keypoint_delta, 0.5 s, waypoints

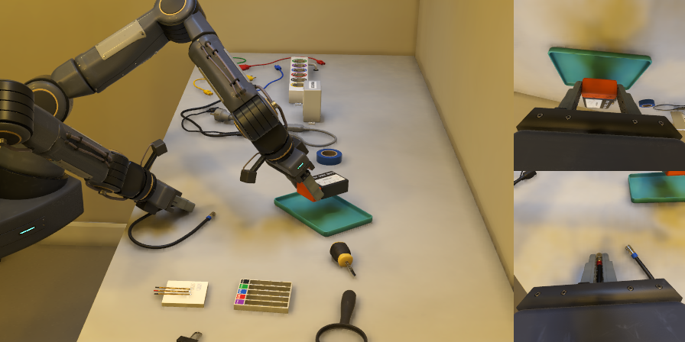R -150 792 1613, 62 59 52, 65 0 -76, 10. L 107 739 1586, 48 81 33, -55 0 83, 59. Camera 809, 0 40 91, 100 0 0

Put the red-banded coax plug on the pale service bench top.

R500500500485500518516500482 L499500499505500493495500509
